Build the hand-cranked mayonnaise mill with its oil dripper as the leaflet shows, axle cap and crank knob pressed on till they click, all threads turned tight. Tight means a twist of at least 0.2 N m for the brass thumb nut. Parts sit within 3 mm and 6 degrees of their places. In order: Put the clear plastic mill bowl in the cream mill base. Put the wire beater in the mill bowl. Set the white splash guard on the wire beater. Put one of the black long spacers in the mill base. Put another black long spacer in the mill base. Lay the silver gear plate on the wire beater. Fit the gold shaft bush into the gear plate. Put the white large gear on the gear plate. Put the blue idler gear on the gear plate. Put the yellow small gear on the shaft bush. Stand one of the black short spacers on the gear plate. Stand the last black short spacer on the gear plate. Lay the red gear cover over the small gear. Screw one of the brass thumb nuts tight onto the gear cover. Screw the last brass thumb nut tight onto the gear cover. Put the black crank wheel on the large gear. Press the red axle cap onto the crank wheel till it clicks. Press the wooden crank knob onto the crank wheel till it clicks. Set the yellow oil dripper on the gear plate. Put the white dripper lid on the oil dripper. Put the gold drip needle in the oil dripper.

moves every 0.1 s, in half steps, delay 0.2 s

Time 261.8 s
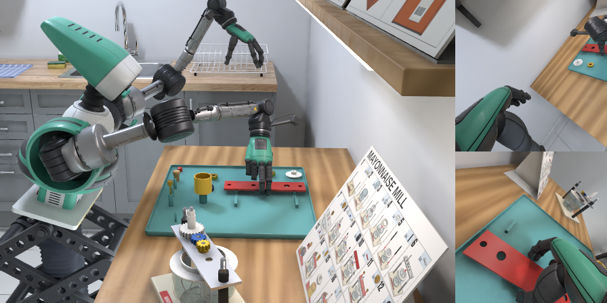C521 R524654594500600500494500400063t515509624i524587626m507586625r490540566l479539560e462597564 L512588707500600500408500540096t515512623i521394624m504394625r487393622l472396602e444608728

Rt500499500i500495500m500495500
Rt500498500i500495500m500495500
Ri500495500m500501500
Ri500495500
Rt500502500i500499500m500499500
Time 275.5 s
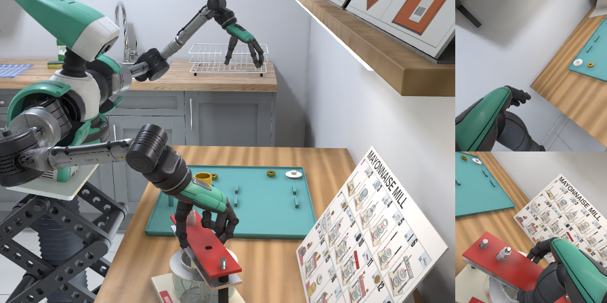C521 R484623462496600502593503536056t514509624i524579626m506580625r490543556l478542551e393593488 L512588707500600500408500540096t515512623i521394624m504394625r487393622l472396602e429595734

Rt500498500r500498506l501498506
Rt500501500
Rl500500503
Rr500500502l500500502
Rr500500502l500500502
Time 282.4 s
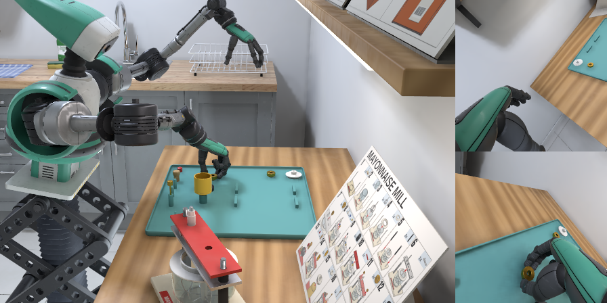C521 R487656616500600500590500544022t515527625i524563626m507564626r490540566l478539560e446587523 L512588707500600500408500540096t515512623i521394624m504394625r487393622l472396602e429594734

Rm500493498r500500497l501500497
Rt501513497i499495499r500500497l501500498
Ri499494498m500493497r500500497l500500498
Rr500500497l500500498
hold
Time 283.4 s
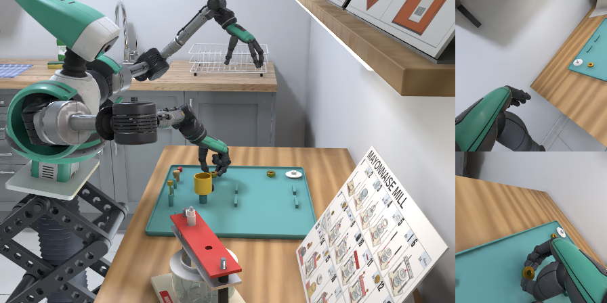C521 R487653615500600500590500545019t516529624i523562625m506563625r490541558l479541553e446586523 L512588707500600500408500540096t515512623i521394624m504394625r487393622l472396602e429594734

R469442412500492500500t501515495m500492497r500501499l500501499e421484415
R467444406500490500500t501517495i499493498m500491497r500502499e411496416
R467444403501490501500e401502420 Le494496503
R467448403499490501500t501517495
R464456400499492501500
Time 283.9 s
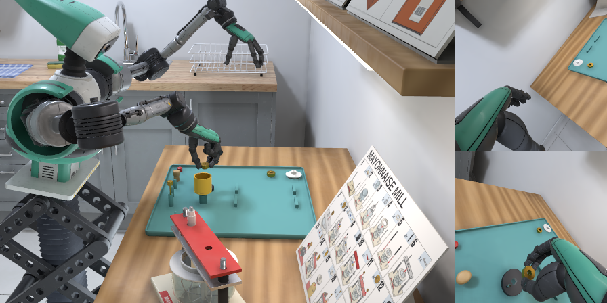C521 R480638596501600500587499550018t515530624i524562625m507564626r490542556l478542551e430582506 L512588706500600500408500540096t515512623i521394624m504394625r487393622l472396602e429594734

R464462398499490501500
R465468395500490503500
R465470395500490503500
R465470395500490500500
R463472393499490501500
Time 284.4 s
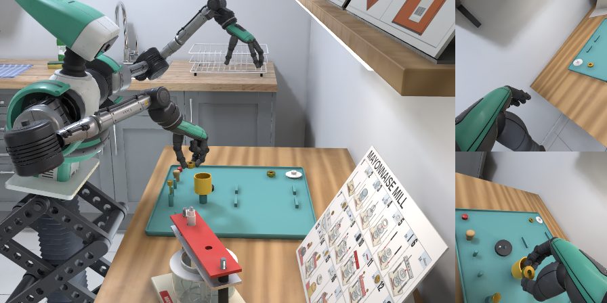C521 R471628570500600501582499557018t515530624i524562625m507564626r490543556l478542551e402588490 L512588707500600500408500540096t515512623i521394624m504394625r487393622l472396602e429594734

R465472392499490501500e411546499
R465472392499490501500e425546506
R465472392499490501500e434542508
R463470393499490501500e447532510
R463472393500490503500e461526511
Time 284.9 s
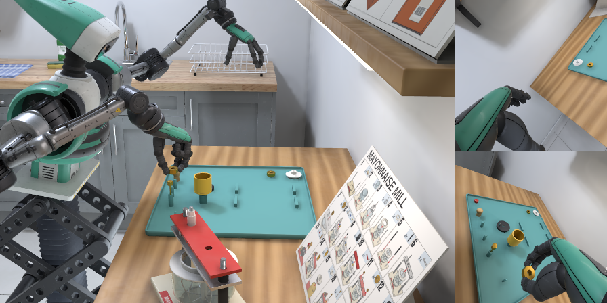C521 R463622546500600501578499563018t515530624i524562625m507564626r490543556l478542551e377600488 L511588707500600500408500540096t515512623i521394624m504394625r487393622l472396602e429594734

R463472393500490503500e471522510 Le504504499
R465470392499490501500e480516507
R465474392499490501500
R466470393499490501500
R463474393500490503500
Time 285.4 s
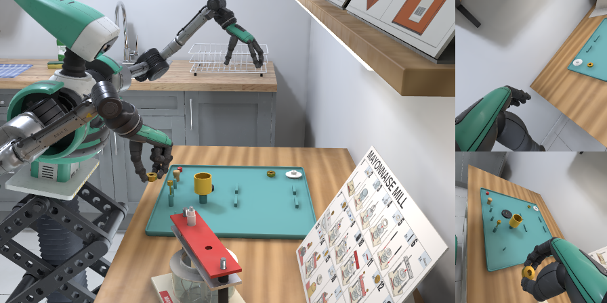C521 R453614516500600501571499570018t515530624i524562625m507564626r490543556l478542551e366608490 L512588707500600500408500540096t515512623i521394624m504394625r487393622l472396602e429595734

R463472393500490503500
R466472396499490501500e514494495
R468474405499492501500
R473478422497492503500
R482484444
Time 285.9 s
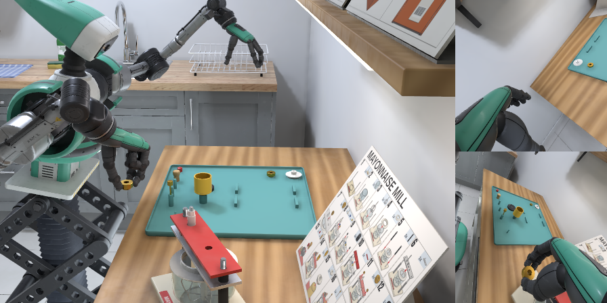C521 R443607490500600502565498576018t515530624i524562625m507564626r490543556l478542551e366607490 L511588707500600500408500540096t515512623i521394624m504394625r487393622l472396602e429594734

R489490467499496501500
R497494484
R499498496
hold
hold
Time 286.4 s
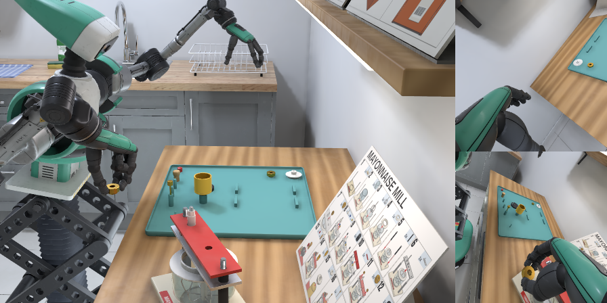C521 R440604479499600502562499579018t515530624i524562625m507564626r490543556l478542551e370605489 L511588707500600500408500540096t515512623i521394624m504394625r487393622l472396602e429595734

hold
B500499501
B498495509
B495488525
B491479542
B489471556
B487466565
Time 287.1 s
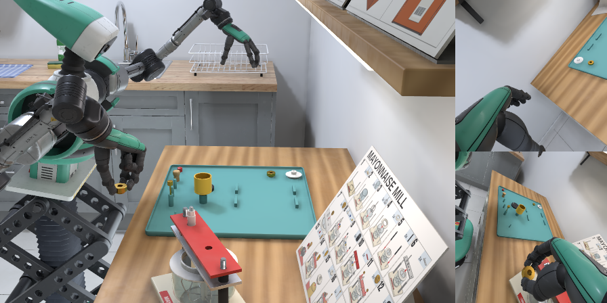C521 R445604480499600501558500581018t515530624i524562625m507564626r490543556l478542551e372605487 L506588710500600500406500535096t515512623i521394624m504394625r487393622l472396602e425595733

B487465570
B487466568
B489469561
Rm499490496 B491475548
B494484532
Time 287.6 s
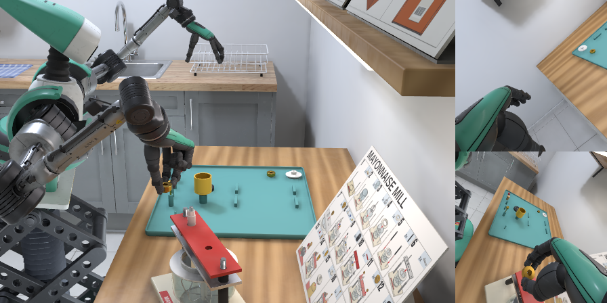C521 R465605482499600501540499592018t515530624i524562625m507564626r490543556l478542551e395604474 L477587720500600500401500515096t515512623i521394624m504394625r487393622l472396602e391595726

hold
hold
hold
hold
hold
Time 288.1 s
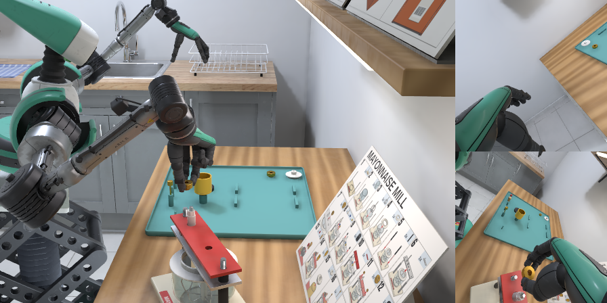C521 R475605485499600501531499595018t515530624i524562625m506564626r490543556l478542551e406605470 L464588722500600500400500506096t515512623i521394624m504394625r487393622l472396602e377595720

hold
hold
hold
hold
hold
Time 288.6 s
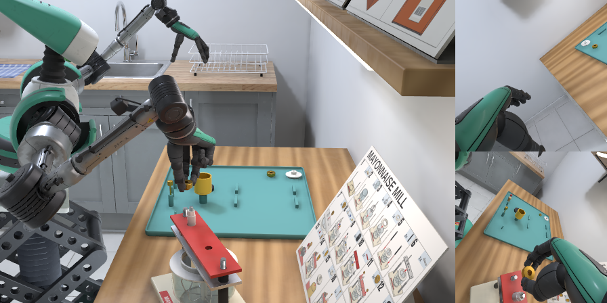C521 R475605485499600501531499595018t515530624i524562625m506564626r490543556l478542551e406605470 L464588723500600500400500506096t515512623i521394624m504394625r487393622l472396602e377595720

R499502499
R499516499
R497532500
R496538498
R496534498500502500500
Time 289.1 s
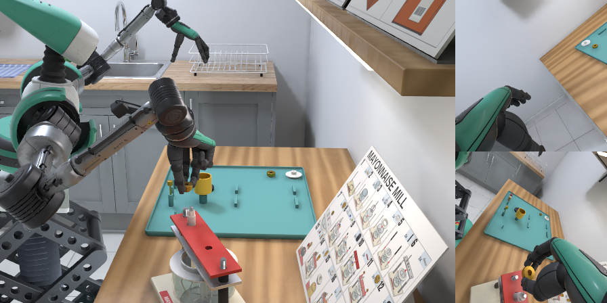C521 R475606485499600501531499595018t515530624i524562625m506564626r490543556l478542551e405605470 L464588723500600500400500506096t515512623i521394624m504394625r487393622l472396602e378595720

R497520500
hold
R500500500
hold
R500500500
R500506500
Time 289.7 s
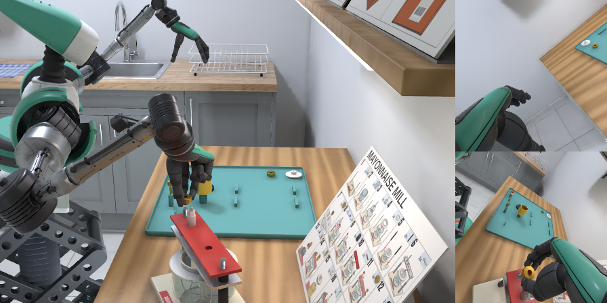C521 R474613485499600501532500595018t515530624i524562625m506564626r490543556l478542551e401607470 L464588723500600500400500506096t515512623i521394624m504394625r487393622l472396602e378595720

R500514503
R500516503
R501512501
R500510500
R500510500
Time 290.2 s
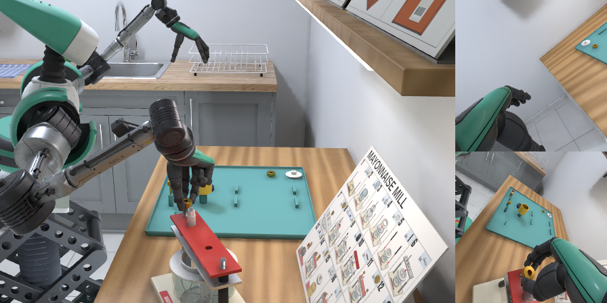C521 R474615485499600501532500595018t515530624i524562625m506564626r490543556l478542551e400608470 L464588723500600500400500506096t515512623i521394624m504394625r487393622l472396602e378595720

hold
R500502500
hold
hold
R500506500
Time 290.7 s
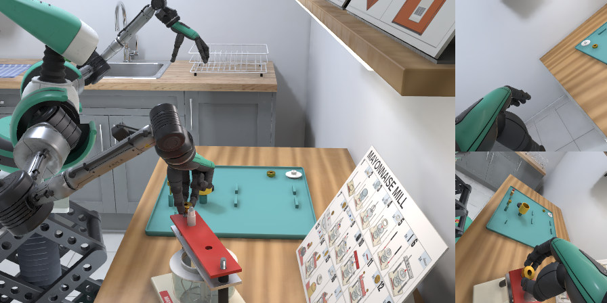C521 R474617485498600501532500595018t516530624i524562625m506563626r490543556l478542551e399608470 L464588723500600500400500506096t515512623i521394624m504394625r487393622l472396602e378595720

R500512500
R500512500
hold
hold
Rt499517495
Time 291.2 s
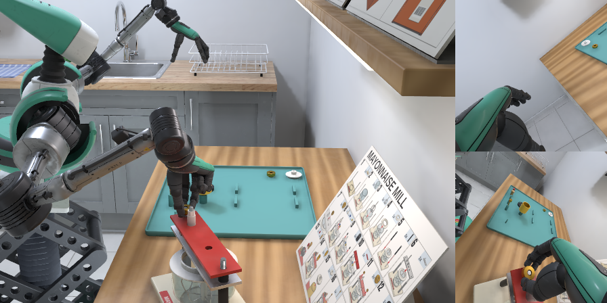C521 R474619485499600501532500595018t516530624i524562625m506563625r490543556l478542551e398609470 L464588723500600500400500506096t515512623i521394624m504394625r487393622l472396602e378595720

R500502500500506500500
R500502500500538500500e476520503
R501502499500574500500
R501502499500596500500
R501502499501600499500e437528511
R501502499501600499500
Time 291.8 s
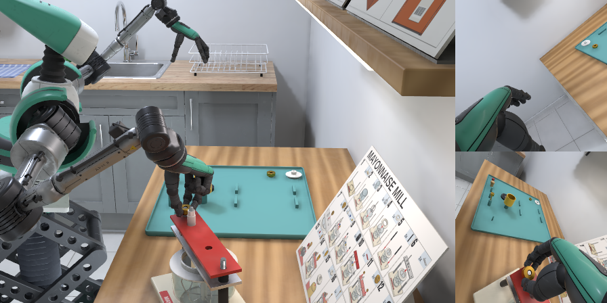C521 R474619485499600501561500579018t515529624i524561625m506563625r490543556l478542551e394612470 L464588723500600500400500506096t515512623i521394624m504394625r487393622l472396602e377594720

R501502499501598499500e453512510
R499502499500598500500
R499502499501592499500e477496504
R499502499501562499500t502517495i499494498m500490496
hold
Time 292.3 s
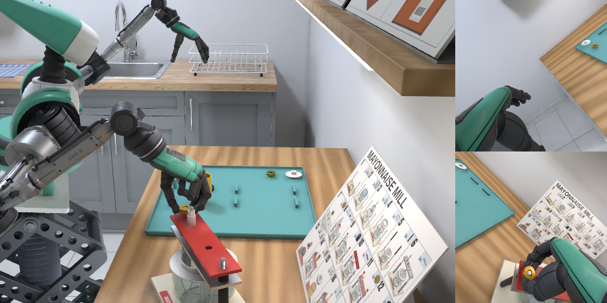C521 R474619485500600501600500504018t514530624i524561625m506564626r490543556l478542551e380615473 L464588723500600500400500506096t515512623i521394624m504394625r487393622l472396602e378595720

hold
hold
R500502500499498501500t502513497i499495499m500492497
R499502499499496501500t500504499i500498500m500497499
R499502499500494500500t500499500i500501500m500501500
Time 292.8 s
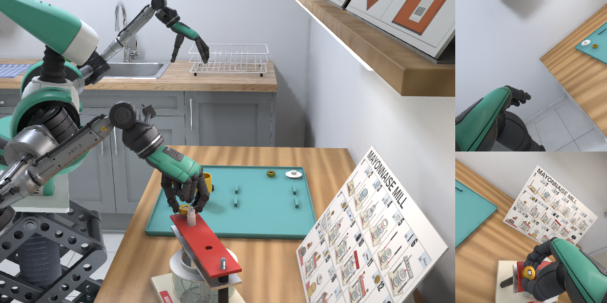C521 R474619485501600502599499485018t514530624i524562625m507564626r490543556l478542551e379615473 L464588723500600500400500506096t515512623i521394624m504394625r487393622l472396602e378595720

R499502499500488500500t500499500i500501500m500501500
R500502497500460500500t500498500i500502500m500502500
R503500500499436501500t500498500i500502500m500502500e517506498
R515500502499450501500t500494500i500506500m500505500r500499501l500499501
R527498506497478500500t500491500i500508500m500507500r500499502l500500503
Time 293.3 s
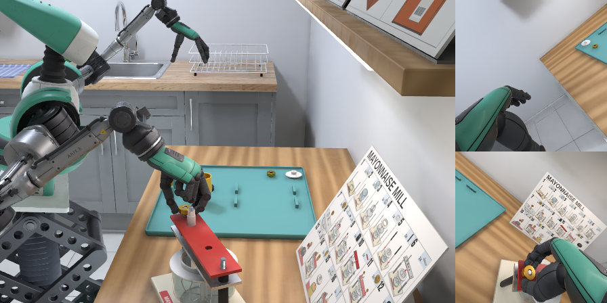C521 R474619485500600501600500504023t515527624i524564626m507566626r490543556l478542551e379615473 L464588723500600500400500506096t515512623i521394624m504394625r487393622l472396602e378595720

R521498505t500493500r500498506l500499504
Rt500498499i500504500r500499504l501497504
R503500500t500503499r500497504l501498505
Rt500505499r500498503
R501500501t500506500r500499503
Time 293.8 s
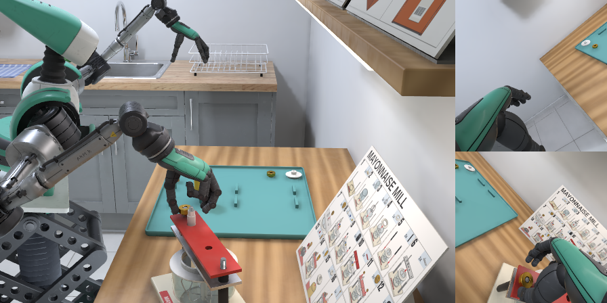C521 R478619486500600500598500520045t515513624i524573626m507573626r490541561l478539556e384614472 L464588723500600500400500506096t515512623i521394624m504394625r487393622l472396602e378595720

R502500511t500508500l500500502
R506500522t500509500r500501502
R514500525t501510499
R523498520t501510499
R529500509t500512499r500500501
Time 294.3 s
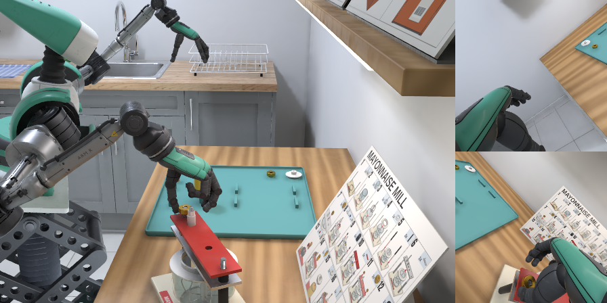C521 R478619488500600500598500520044t515514625i524573626m507574626r490540565l478539560e384614472 L464588723500600500400500506096t515512623i521394624m504394625r487393622l472396602e378595720

R530500497t498511499
R525502486t497508499
R518500478t496504499
R507500472t499497500
R497500473t499495501e499506501
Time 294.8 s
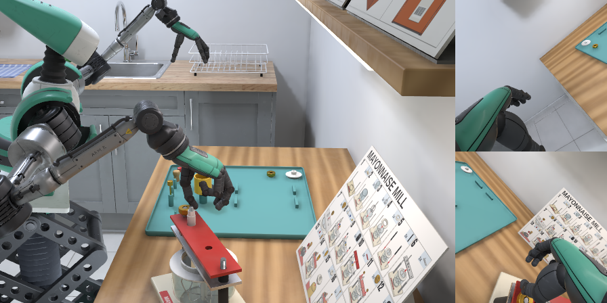C521 R485619489500600500598500520032t516526624i524573626m507574626r490540566l478539560e389611470 L464588723500600500400500506096t515512623i521394624m504394625r487393622l472396602e378595720

R487500477t499494501e493514504
R478500482t499492501
R472500490t499489502
R467502500t500487502
R471502513t503486502
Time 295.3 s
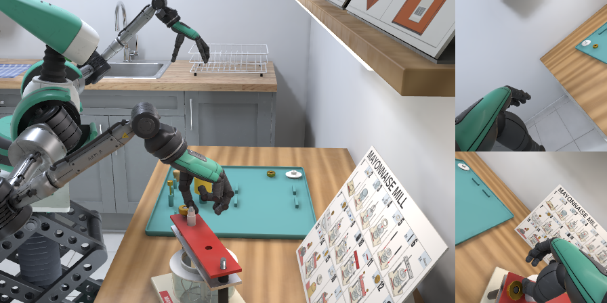C521 R483619483500600500598500520030t513529623i524573626m507574626r490540566l478539560e388612471 L465588723500600500400500506096t515512623i521394624m504394625r487393622l472396602e377594720

R479502524t505488501
R490500531t507493501
R501500531t507499500
R511500525t504502500
R520500517t502505500
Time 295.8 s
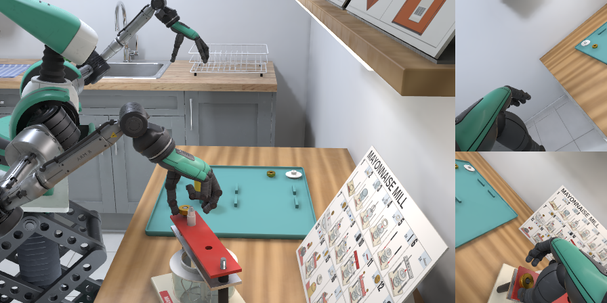C521 R478619487500600500598500520047t515511625i524573626m507574626r490540566l478539560e384614472 L464588723500600500400500506096t515512623i521394624m504394625r487393622l472396602e377594720

R525500507t499506500
R526500499t497508499
R523500487t496507499
R518498478t495507499
R509500471t493505499
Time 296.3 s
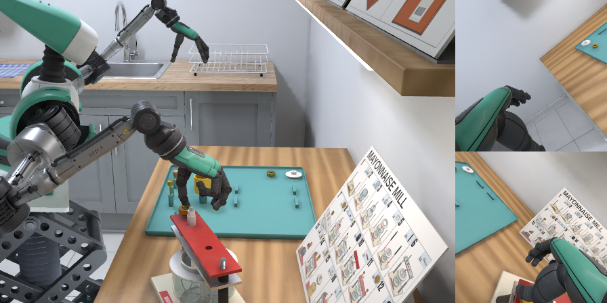C521 R483619490500600500598500520042t520517625i524573626m507574626r490540566l478539560e388611471 L464588723500600500400500506096t515512623i521394624m504394625r487393622l472396602e377594720

R498502467t492501500e499506501
R486502472t493498500e490516504
R478502479t494495501
R472500490t497492501
R467502500t499490501
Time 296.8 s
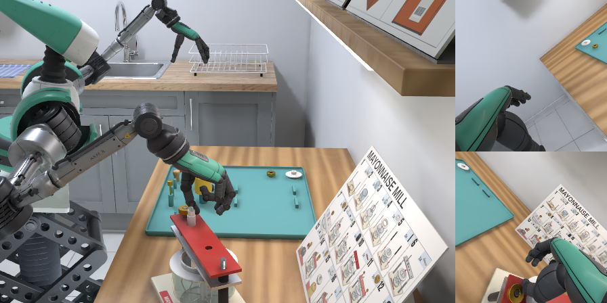C521 R484619484500600500598500520031t513528623i524573626m507574626r490540566l478539560e389612471 L464588723500600500400500506096t515512623i521394624m504394625r487393622l472396602e378595720

R471500513t502490501
R479500522t504491501
R490500528t507494501
R500500530t509499501
R511500528t509502501
